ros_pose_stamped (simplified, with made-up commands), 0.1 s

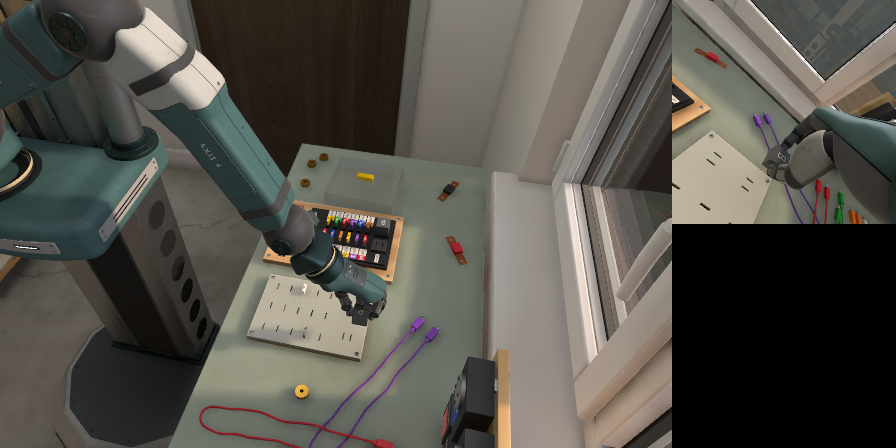R 43 598 801, 0 0 -100, 0 100 0, 12, tips 15 28 124, 15 64 125, 7 45 63. Base. Camera 510 661 1533, -66 -15 -73, -22 98 -1
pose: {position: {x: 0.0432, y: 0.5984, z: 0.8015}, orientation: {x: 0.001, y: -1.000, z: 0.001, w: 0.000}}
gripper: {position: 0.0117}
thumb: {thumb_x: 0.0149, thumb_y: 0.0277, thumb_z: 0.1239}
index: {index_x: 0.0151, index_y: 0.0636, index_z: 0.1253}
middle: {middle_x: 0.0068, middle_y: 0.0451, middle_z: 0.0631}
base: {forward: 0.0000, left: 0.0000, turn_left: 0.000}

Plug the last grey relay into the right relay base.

pose: {position: {x: 0.0449, y: 0.5982, z: 0.8011}, orientation: {x: 0.001, y: -1.000, z: 0.001, w: 0.002}}
gripper: {position: 0.0000}
thumb: {thumb_x: 0.0192, thumb_y: 0.0619, thumb_z: 0.1091}
index: {index_x: 0.0221, index_y: 0.0294, index_z: 0.1082}
middle: {middle_x: 0.0067, middle_y: 0.0451, middle_z: 0.0634}
base: {forward: -0.0082, left: 0.0000, turn_left: 0.000}
